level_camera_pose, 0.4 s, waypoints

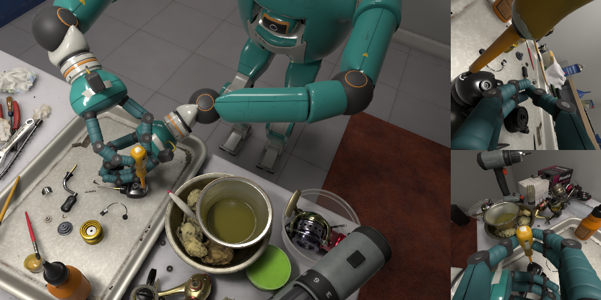R -105 479 325, 57 52 -63, -78 9 -63, 16, tips 0 -18 145, 12 15 145, -12 15 146. L -175 593 351, -79 35 -51, -53 -80 27, 0, tips 0 7 145, 12 -1 145, -12 -2 146. Camera 1375, 8 81 58, 100 -9 0
R474620331557552437422509437016t500500500i500500500m500500500 L456648338421535449447420527000t500500500i500500500m500500500

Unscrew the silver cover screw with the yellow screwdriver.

R474619331556553437422509438001t500523489i500480491m500484494 L456649338421535449447419526000t500499499i500499500
